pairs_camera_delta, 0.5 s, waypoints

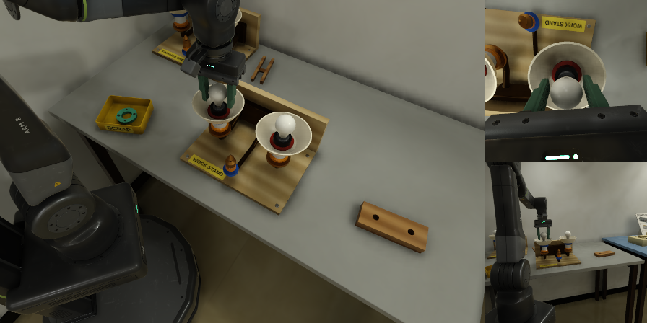R -56 -145 679, -2 56 83, -93 -31 19, 52. Camera 661, 2 -56 -83

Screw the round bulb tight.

position x=+0 y=+0 z=+0 rotation rx=+1.3 ry=-33.5 rz=-49.0
